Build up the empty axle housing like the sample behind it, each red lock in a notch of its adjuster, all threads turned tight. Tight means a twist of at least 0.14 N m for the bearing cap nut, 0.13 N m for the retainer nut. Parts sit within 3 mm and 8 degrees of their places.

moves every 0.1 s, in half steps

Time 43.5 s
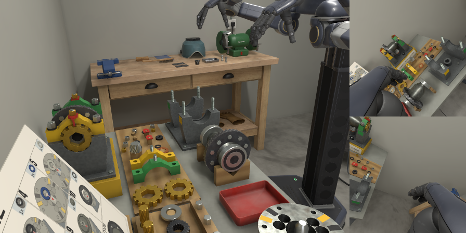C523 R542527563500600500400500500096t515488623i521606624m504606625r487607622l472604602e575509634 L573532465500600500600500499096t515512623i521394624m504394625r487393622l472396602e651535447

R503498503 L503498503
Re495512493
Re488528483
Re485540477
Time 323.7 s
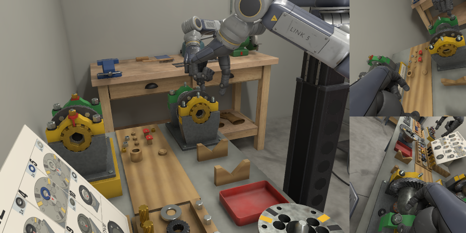C523 R520576530500600500499500400016t515525624i515568626m506544574r490540566l478539559e559536620 L522555425500600500572500431027t515483624i515424625m506457574r490460566l478461560e599540375

R444458474
R421480463e413480464
R411500457500498503500e412488456
R411514457499494507500e423500455
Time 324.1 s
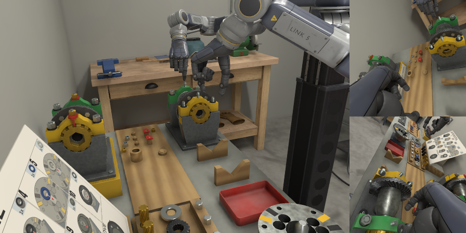C523 R504571523500600500499500400016t515525624i515568626m506544574r490540566l478539559e542532613 L522555425500600500572500431027t515483624i515424625m506457574r490460566l478461560e599540375

R414526460498492509500e432508451
R417532462500494510500
R417536462500494510500
R418540461500492510500
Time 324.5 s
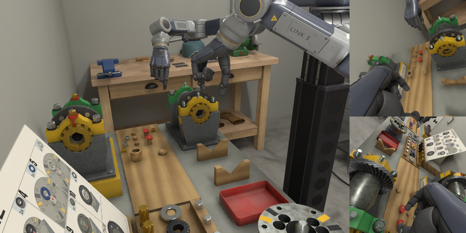C523 R485578514494600500505500400016t515525624i515568626m506544574r490540566l478539559e528535602 L522555425500600500572500431027t515483624i515424625m506457574r490460566l478461560e600540375

R420546462500494510500e450518441
R421548463498494509500e456518440
R423552465498494509500e460526436
R426556467500494510500e464528434
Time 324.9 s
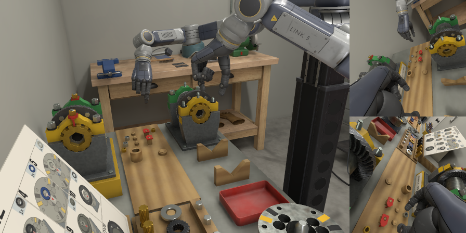C523 R466589505489599498510500400016t515525624i515568626m506544574r490540566l478539559e518540589 L522555425500600500572500431027t515483624i515424625m506457574r490460566l478461560e600540375

R430560468500492510500e470526433
R433564471498492509500
R445570475498494509500
R457570480498496509500
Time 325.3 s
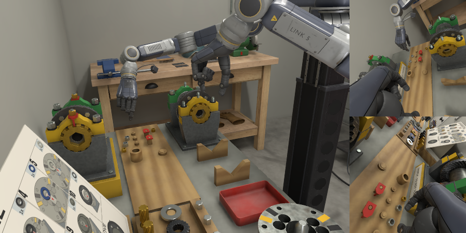C523 R451603499483599497515500401016t515525624i515568626m506544574r490540566l478539559e512547574 L522555425500600500572500431027t515483624i515424625m506457574r490460566l478461560e600540375

R473556488499496507500
R490540497
R499520502500498503500
hold
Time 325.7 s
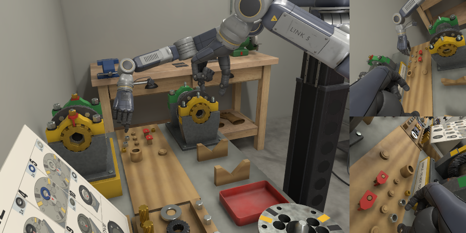C523 R447613497480598496518500402016t515525624i515568626m506544574r490540566l478539559e511551568 L522555425500600500572500431027t515483624i515424625m506457574r490460566l478461560e600540375

hold
hold
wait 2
R502512501499504502500
R502526501499506502500e501508496
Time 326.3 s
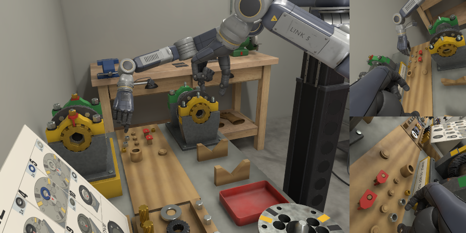C523 R447613497480598496518500402016t515525624i515568626m506544574r490540566l478539559e512552568 L522555425500600500572500431027t515483624i515424625m506457574r490460566l478461560e600540375

R504532501500504500500
R502528501
R503526500
R503522500
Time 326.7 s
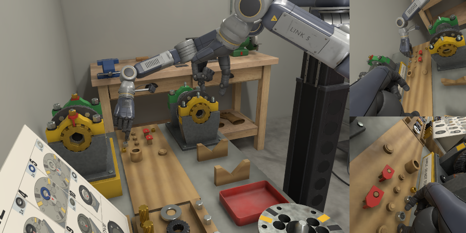C523 R447621497479598497515500401016t515525624i515568626m506544574r490540566l478539559e512554567 L522555425500600500572500431027t515483624i515424625m506457574r490460566l478461560e600540375

R503512500
hold
R503500503
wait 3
Rt500505500i500494500
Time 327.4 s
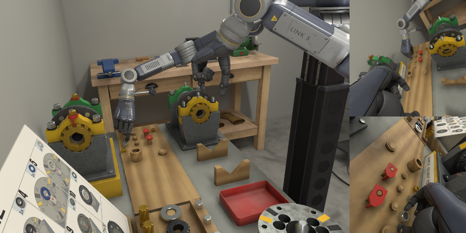C523 R447623497479598497515500401016t515525624i515568626m506544574r490540566l478539559e513555566 L522555425500600500572500431027t515483624i515424625m506457574r490460566l478461560e600540375

hold
Ri500494500
Rt500504500i500494500
Ri501494500
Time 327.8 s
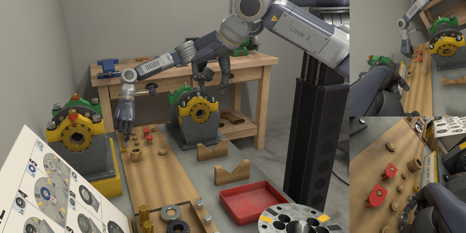C523 R447623497479598497515500401008t515530624i515562626m506544574r490540566l478539559e513555566 L522555425500600500572500431027t515483624i515424625m506457574r490460566l478461560e600540375

Rt501500500i500497499
R502498501t501505499i501494498m500500499r500500499
Rt501510497i502491496m500500497r500500497l501500498
Rt501512496i502489496
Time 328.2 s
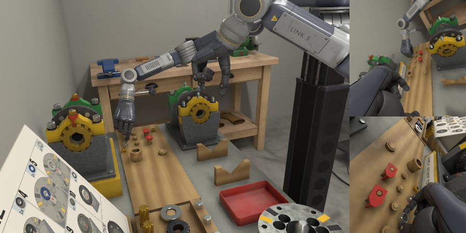C523 R447623497479598497515500401007t515530624i516559625m507544573r490540565l479539559e513555566 L522555425500600500572500431027t515483624i515424625m506457574r490460566l478461560e600540375

Rm500500497r500500497l501500497
Rt500512497i501489497m500500497r500500497
Rm500500497r500500497l500500498
Rt501511497m500500497r500500497l500500498
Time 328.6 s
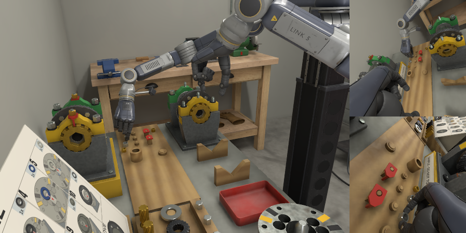C523 R447623497479598497515500401006t515531624i516560626m507544569r490540561l479540555e513555566 L522555425500600500572500431027t515483624i515424625m506457574r490460566l478461560e600540375

hold
Ri502488496m500500497r500501497l500501498
R503488503
R504468501500498500500m500500497l500501498
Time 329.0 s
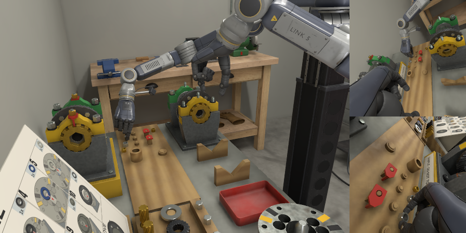C523 R447622497479598497515500401006t515531624i516560626m507544565r490540558l478541553e513555566 L522555425500600500572500431027t515483624i515424625m506457574r490460566l478461560e600540375

R513446500500490500500
R529428496500478500500m500501498r500501499e492466516
R546420494500472500500e492464522
R559420492500468500500e496468523
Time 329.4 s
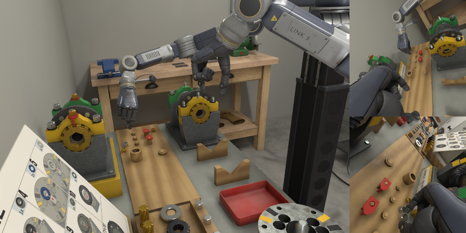C523 R451610496480598495526500403007t515530624i516559626m507545563r490541557l478541552e512549571 L522555425500600500572500431027t515483624i515424625m506457574r490460566l478461560e600540375

R567424491500466500500r499501499l500501499e498470522
R573426490500466500500
R576430490500468497500
R577434489500468497500
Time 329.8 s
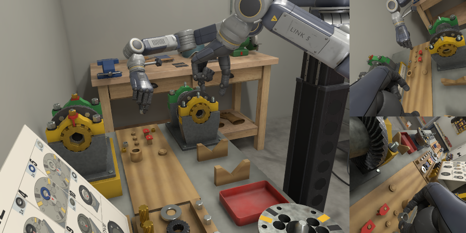C523 R468592493482598489552500415007t515530624i516559626m507545563r490542556l478542551e512543576 L522555425500600500572500431027t515483624i515424625m506457574r490460566l478461560e600540375

R580436488500466500500e495474503
R583440488500466500500e495470503
R585446488500472497500
R590452486500480497500
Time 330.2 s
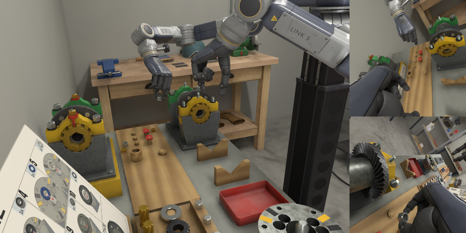C523 R484580490484598486569500428007t515530624i516559626m507545563r490542556l478542551e511538578 L522555425500600500572500431027t515483624i515424625m506457574r490460566l478461560e600540375

R588466485500488500500
R585490485e505500512
R566512490e505506509
R537526497e505514504
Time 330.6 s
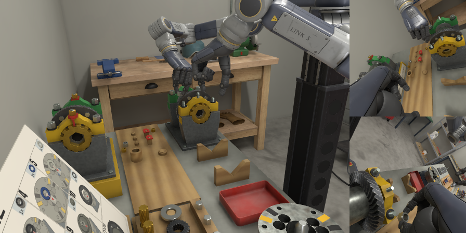C523 R502575487485598485575501433007t515530624i516559626m507545563r490542556l478542551e512537581 L522555425500600500572500431027t515483624i515424625m506457574r490460566l478461560e600540375

R513526500e504518501
Re501508498
hold
R502500501
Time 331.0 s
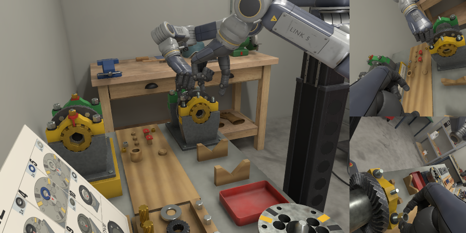C523 R505579486486598485574500433007t515530624i516559626m507545563r490542556l478542551e513539581 L522555425500600500572500431027t515483624i515424625m506457574r490460566l478461560e600540375

hold
R503502503
R502508501
R502512501
R502514501
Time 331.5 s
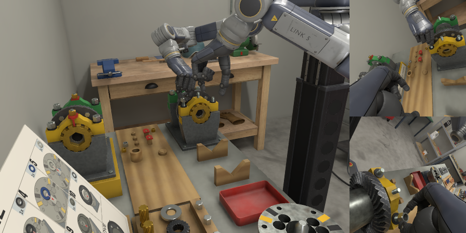C523 R505581486486598484574500433007t515530624i516559626m507545563r490542556l478542551e513541581 L522555425500600500572500431027t515483624i515424625m506457574r490460566l478461560e600540375

R502512501500498500500
hold
hold
hold
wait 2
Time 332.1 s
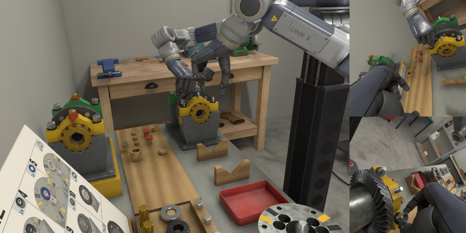C523 R505583486486598484575500434007t515531624i516559626m507545563r490542556l478542551e513542581 L522555425500600500572500431027t515483624i515424625m506457574r490460566l478461560e600540375

R503498503
hold
R502498504
hold
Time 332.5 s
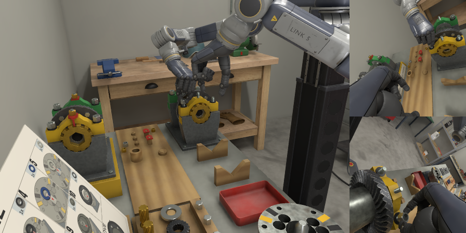C523 R505583486486598484575500434007t515531624i516560626m507545563r490542556l478542551e513542581 L522555425500600500572500431027t515483624i515424625m506457574r490460566l478461560e600540375

hold
Rt502508498i501491497r500501500
Rt501503499i501497499
Rt500499500i500501500r500499500
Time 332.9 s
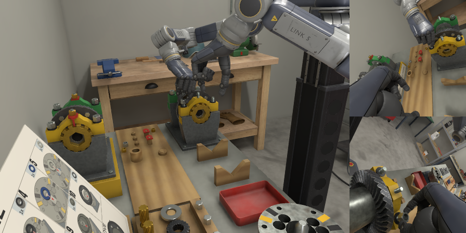C523 R505583486486598484575500434008t515530624i516561626m507545563r490543556l478542551e514542581 L522555425500600500572500431027t515483624i515424625m506457574r490460566l478461560e600540375

Rt500498500i500502500r500499500
Rt500497500i500502500
hold
Rt500499500
Rt500502500i499503500m500499503r500499502l500499502
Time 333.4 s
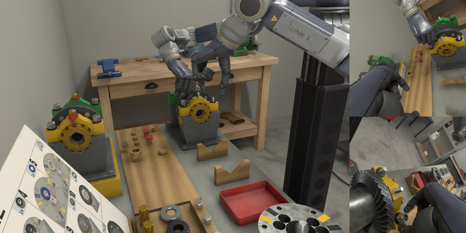C523 R505582487486598484575500434012t515527624i516563626m507545563r490542556l478542551e514542581 L522555425500600500572500431027t515483624i515424625m506457574r490460566l478461560e600540375

R499500504501500498500t500501500r500499506l500499503
R492500522508496494500m500499507r500499505l501498506
R482500534516492487500m500500505l501499504
R476500501518490484500m499501504r500500502l500500503e472474449
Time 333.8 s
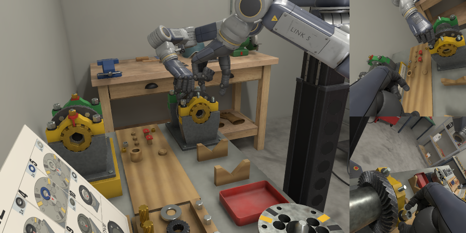C523 R504583489490599488576500435014t515528624i514570627m507544569r490540561l478540556e513540580 L522555425500600500572500431027t515483624i515424625m506457574r490460566l478461560e600540375

R478500458519490487500i501492498m499500502r500500502l500500502
R502500444514494493500i500490498m500500502r500500502
R530500460508498496500i501490498r500500502
R538498508i500497500m500500502r500500502
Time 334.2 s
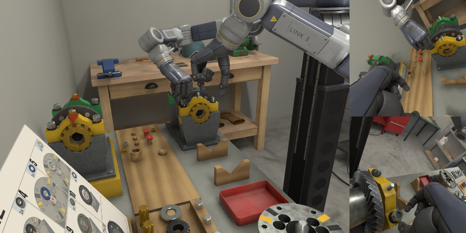C523 R504583482500600500580500440011t515528624i515564625m506544572r490540564l478540558e507537566 L521555424500600500572500431027t515483624i515424625m506457574r490460566l478461560e599540375

R526498550500500500500i500501500r500500502l501500501e513502544
R497498560t504502500e512498541
R471498544t507505500m500500501l500499501
R465500495t502502500
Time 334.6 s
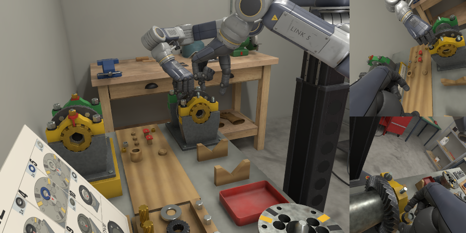C523 R504583491500600500580500440011t515528624i515565625m506544573r490540566l479539559e509537574 L522554425500600500572500431027t515483624i515424625m506457574r490460566l478461560e600540375

R480500452
R503500437
R520500441i495502500l501500500e493500474
R532504496e504500517
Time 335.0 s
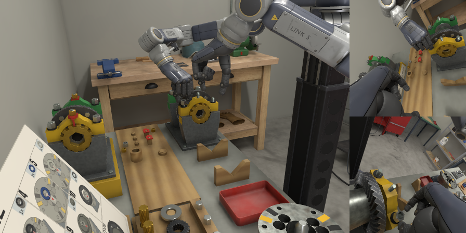C523 R504583483500600500580500441012t516528624i516566625m506544574r490540566l478539559e507537566 L522555426500600500572500431027t515483624i515424625m506457574r490460566l478461560e599540375

R525498544i500499500e515504551
R499496564e514504546
R476496551t506504500e506498521
R469498500t502502500e493494481
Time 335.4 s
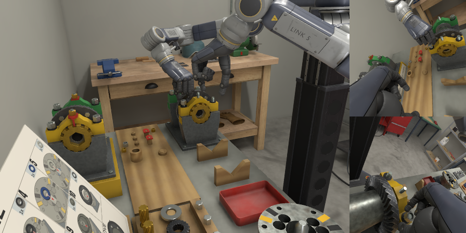C523 R505583490500600500580500440012t515528624i515566625m506544574r490540566l479539559e509537574 L522555425500600500572500431027t515483624i515424625m506457574r490460566l478461560e600540375

R479502454e484498448
R504500436e487500453
R522502445t500499500i498498500e493500474
R534502500i499498500e504502517
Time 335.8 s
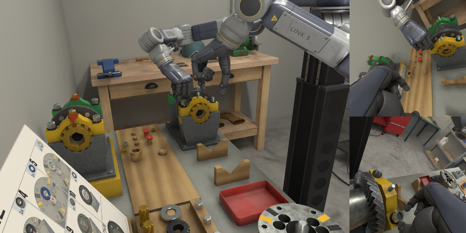C523 R504583483500600500580500441011t515529624i515566625m506544574r490540566l479539559e507537566 L522555425500600500572500431027t515483624i515424625m506457574r490460566l478461560e599540375

R524498549e514506548
R498496566t503502500e514504546
R475496549t506504500e506498521
R468498497
